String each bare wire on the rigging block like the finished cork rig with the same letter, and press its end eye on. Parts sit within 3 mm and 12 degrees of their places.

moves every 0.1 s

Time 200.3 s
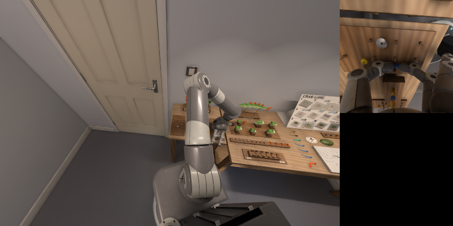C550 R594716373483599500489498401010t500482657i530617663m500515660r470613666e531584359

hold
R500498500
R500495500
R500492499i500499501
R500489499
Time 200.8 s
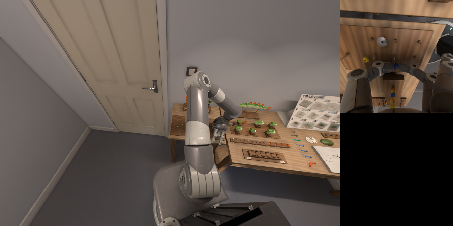C550 R594714373483599500489498401010t500482658i530617663m500515660r470611667e531583358

R500486499
R500483500
R500481500
R501478500
R502477500
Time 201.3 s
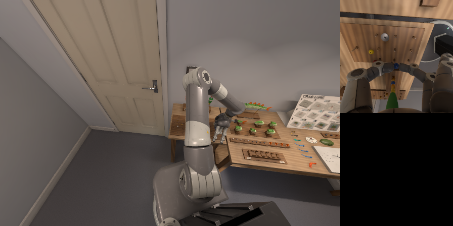C550 R594702373483599500489498401010t500482658i530616664m500515660r470611667e529576355

R503480500
R503488500
R501496500
hold
hold
hold
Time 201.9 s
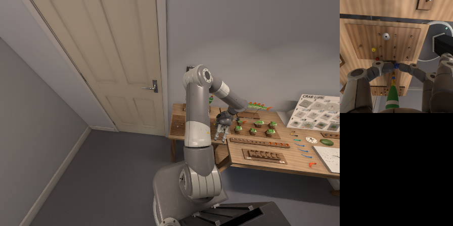C550 R595698373483599500489498401010t500482658i530616664m500515660r470611667e528573353

Re505495497
Re510489493
R500499500e511488492
R500493500
R500485501500500498500
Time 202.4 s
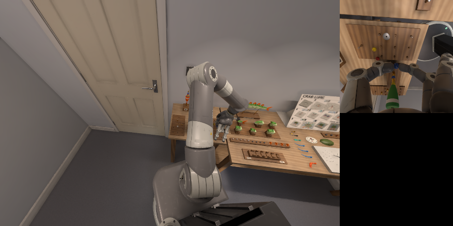C550 R595696373483599500489498401010t500482658i530616664m500515660r470611667e532568350

R500476501499499497500
R500468500499499496500
R500464500499500496500
R500464500499500496500
R498466501498499494500
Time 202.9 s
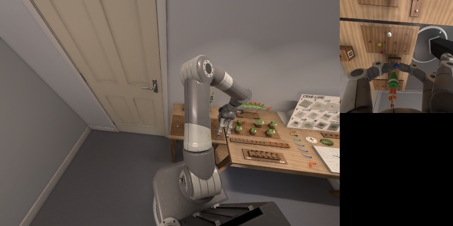C550 R595678373491600499489498401010t500482658i530616664m500515660r470611667e524559343

R496468502498499491500
R493469502497499488500
R492470501497499487500
R490473501497498486500
R488477501497499486500
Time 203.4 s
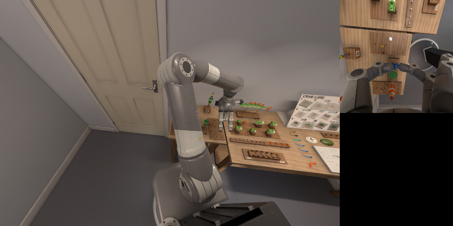C550 R592662373515599495491496400010t500482658i530616664m500515660r470611667e504553335

R485483503496499486500
R483490503496499486500
R482493503497498486500
R483493502497498486500
R483493502497499486500
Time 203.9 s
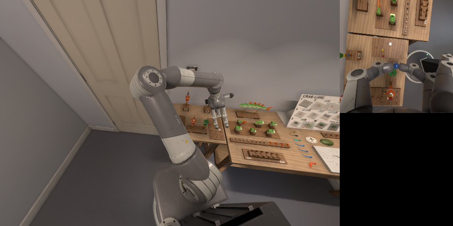C550 R583655375540591490492493401010t500482658i530616664m500515660r470611667e480561329

R483494504497499486500e459527489
R482496503497499486500
R482498502497499486500
R482499502497499486500
R482500503497499486500
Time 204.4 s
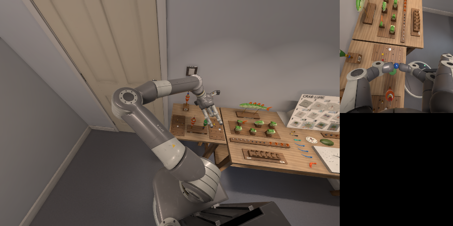C550 R574653376563577487492491401010t500482658i530616664m500515660r470611667e459578322

R482500503497498486500
R482501503497498486500e471546486
R482501502497499486500
R482501502497499486500
R482500503497499486500
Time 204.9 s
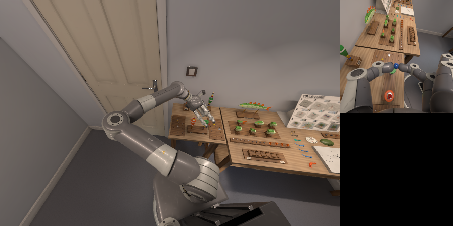C550 R565653377580559486492488401010t500482658i530616664m500515660r470611667e444602313

R482500503497499486500
R483501504497499486500
R483503503497499486500
R484504502498499487500
R484504501498499487500
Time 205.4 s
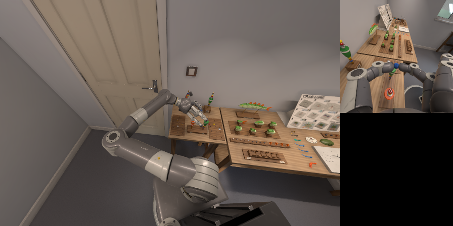C550 R554654379593533486490486402010t500482658i530616664m500515660r470611667e438624305

R484504502497499486500
R484504502497499486500
R486506502497499486500e501529489
R488509502497499486500e501520492
R493512501498499489500e502513496
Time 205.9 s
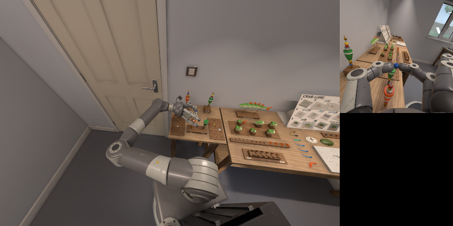C550 R547656380599509487489483402010t500482658i530616664m500515660r470611667e438641299

R497515501499499492500e502508499
R500513500
R500510500499500499500
R500506500e500498502
R500505500500500500500e499493503
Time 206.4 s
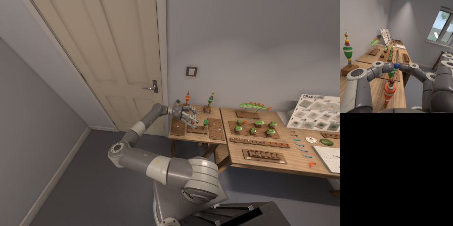C550 R546662380599502488488483402010t500482658i530616664m500515660r470611667e439644299

R500503500
R500502500
hold
hold
hold
R501502500
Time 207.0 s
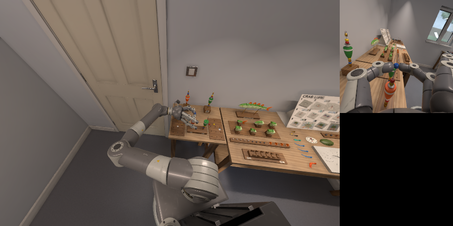C550 R546663380599502488488483402010t500482658i530616664m500515660r470611667e438643299

R501503499
R500503500
R500503500
hold
hold
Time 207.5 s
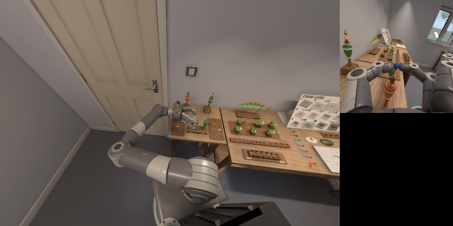C550 R546665380599502488488483402010t500482658i530616664m500515660r470611667e439644299

hold
R500500500
R500502500
R500503500
R500503500
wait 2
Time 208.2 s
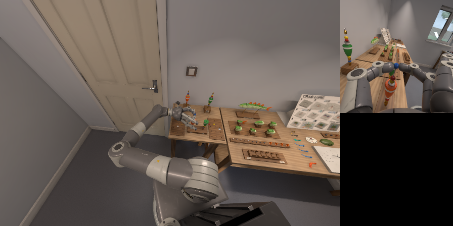C550 R546666380599502488488483402010t500482658i530616664m500515660r470611667e439644299

R500500500
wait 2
R500502500
R500503500
R501504500e500497502
R501505499
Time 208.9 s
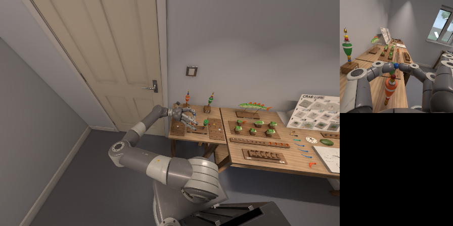C550 R546667380599502488488483402010t500482658i530616664m500515660r470611667e439644299

R500506499e500497502
R500505500
hold
hold
hold
Rt500499502i500501499m500501503
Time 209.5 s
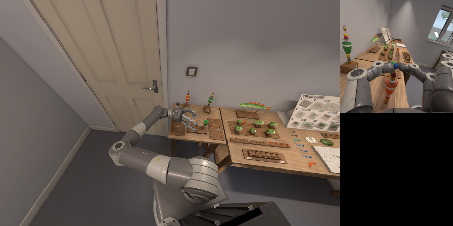C550 R546669380599502488488483402010t500482658i530616664m500515660r470611667e439644300

Rt500486513i500503498m500517514r500504498
Rt500458522i500505496m500545521r500509494
Rt500436518i500508493m500562516r500511491
Rt500443508m500557505r500507494
Rt500462498i500504496m500534497r500505496
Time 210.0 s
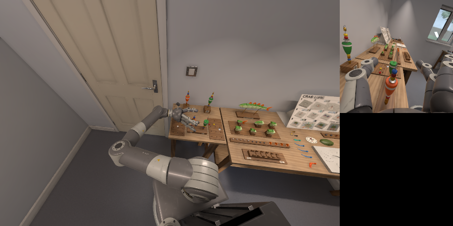C550 R546669380599502488488483402124t500428681i530621660m500575682r470619662e439644300

Rt500483496i500504496m500516496r500505496
Rt500492498i500505496r500505496
Rt500494498i500503497
R499496500500499502500t500504499i500503497m500492500e498499495
R498487500499496504500t500510499m500488500e495496488
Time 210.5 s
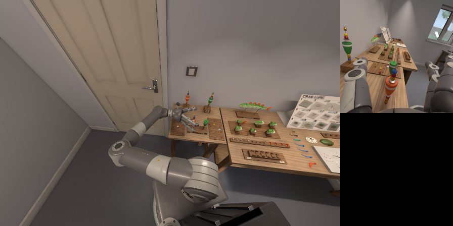C550 R546669380599503489489483402152t500410677i530624658m500588678r470624657e439644299

R496477499498493507500m500489500e491490479
R493472499497490511500t500508498m500490499e488479474
R493475500497488513500t500507499m500489500
R494485500497487514500t500507499m500489499
R495493501497487514500t500507500m500489500
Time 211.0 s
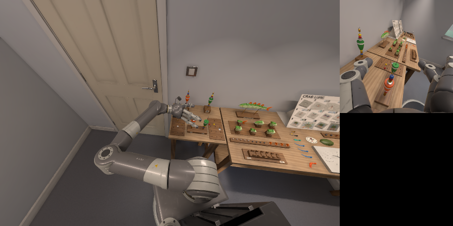C550 R543657380597523507512478403121t500424676i530625657m500569678r470625657e433628287

R495495501497488514500t500507500m500488500
R495494500497488514500t500508500m500487500
R495494500497487513500t500508500m500488500
R496494500497487513500t500509500m500488500
R496494500497487514500t500509500m500488500
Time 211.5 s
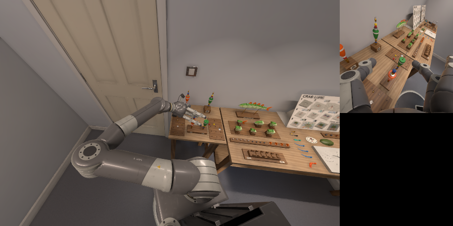C550 R540655381584548527541479411094t500434676i530625657m500551678r470625657e434598279

R497495501497487514500t500509500m500488500
R497495501497488514500t500510500m500488500e527437496
R496495501497488514500t500510500m500488500e530442497
R496495501497487514500t500510500m500488500e535443497
R497495501497487514500t500511500m500488500e542443499
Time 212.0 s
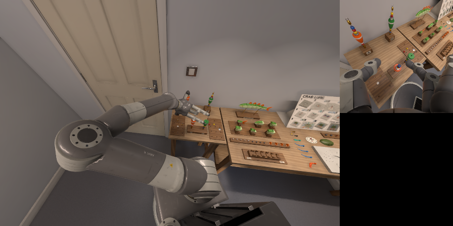C550 R537653382560569541565488425063t500447676i530625657m500534678r470625657e449564277

R498496501496488514500t500511500m500488500e549444501
R497496502496487512500t500512500m500488500
R497497502496486510500t500512500m500495500
R497497502495485507500t500512500m500495500
R498498502493484503500t500513500m500497500
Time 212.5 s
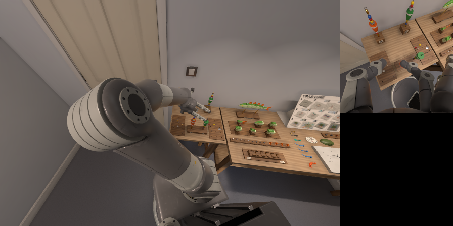C550 R535651383533582546584497446034t500463676i530625657m500521678r470625657e479537277

R497499503493483500500t500513500
R496500503493483500500t500513500
R496500503493483500500t500506498i500498502m500490497r500498502
R497499503493483500500t500503500i500501500m500499500r500499500
R497499504492482499500t500506498i500499501m500494498r500499501
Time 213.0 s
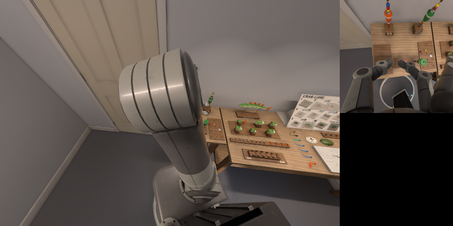C550 R533651384518589543597491477013t500477675i530624657m500513677r470624657e499529280

R497499503492482499500t500503500i500500499m500505501r500501499
R497500503493483500500m500504501r500504496
R497500503493483500500t500500501i500504497r500503497
R498499503493483500500i500505496
R497499503493482500500r500504497
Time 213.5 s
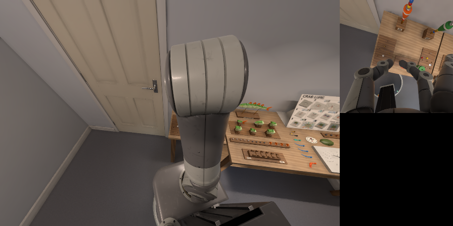C550 R531651386507594534599489512014t500480676i530624658m500517678r470622659e512526285

R496500503493482500500i500501499
R496500503492483499500r500502498
R496500503492483499500
R496500504493482500500
R497500504493482500500
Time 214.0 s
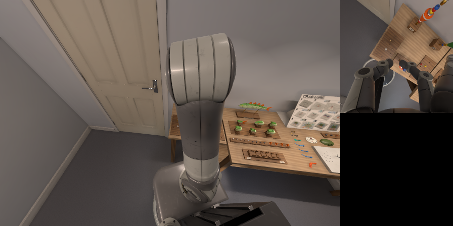C550 R529651387498598521588491546015t500480676i530625657m500518678r470625657e511528293

R497500504492483499500
R496500504492483499500
R496500504493483500500
R497500503494482500500
R498502503496482499500
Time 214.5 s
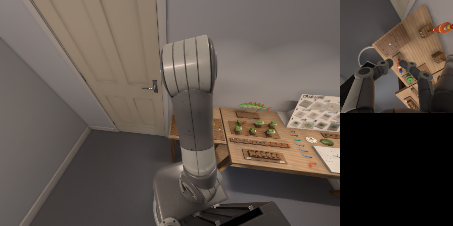C550 R527651389495600507568498573015t500480676i530625657m500518678r470625657e508532303

R497504503498482499500
R498506501500481499500
R500506501500481499500
R499505501500482499500
R497506502500482499500
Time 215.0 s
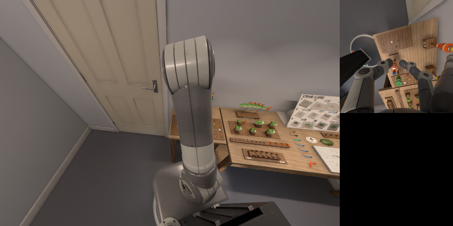C550 R526654390495600503538499593015t500480676i530625657m500518678r470625657e509533306

R498506502500481499500
R499506502500481499500
R498505502500481500500
R497505502500481500500
R498505502501482499500
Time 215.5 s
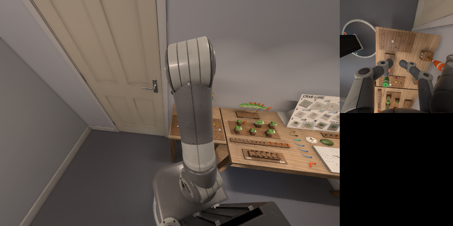C550 R524657391496600501501499600015t500480676i530625657m500518678r470625657e510534309

R498505502501482499500
R498505501500481499500
R499506501500481499500
R498506502500481499500
R498504502500485499500
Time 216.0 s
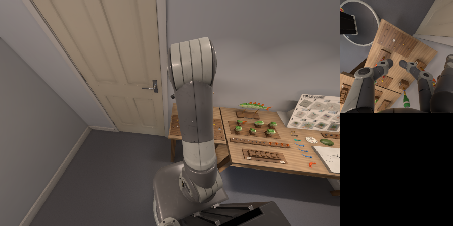C550 R524660391497600501465498594015t500480676i530625657m500518678r470625657e511535312

hold
R500500500
R501500500500500500500
hold
R500500500
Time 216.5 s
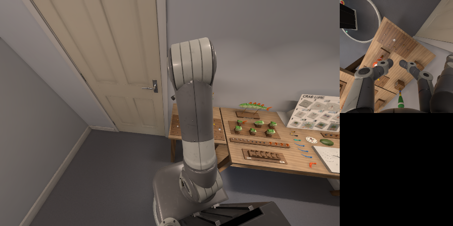C550 R523660392498600500460499591015t500480676i530625657m500518678r470625657e511535312

R499501500500496500500
R498503501500489500500
R498505502500483499500e498502504
R499507502500481499500
R498507502500481499500
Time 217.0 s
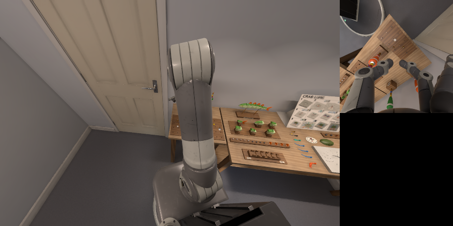C550 R523663392499600500440499580015t500480676i530625657m500518678r470625657e511536314

R498507501500481499500
R499513501501481499500
R500525500501482500500
R500533500500482500500
R501536500500481500500
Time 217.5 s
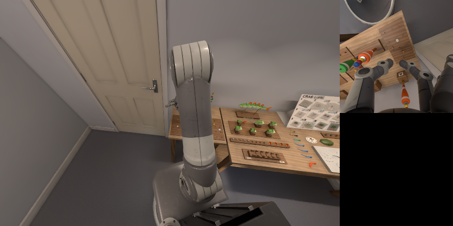C550 R522673393500600500415500553015t500480676i530625657m500518678r470625657e512540320

R501536499500482500500
R501536497501483500500
R503537497501486501500
R507539495e503517521
R509537495500499500500
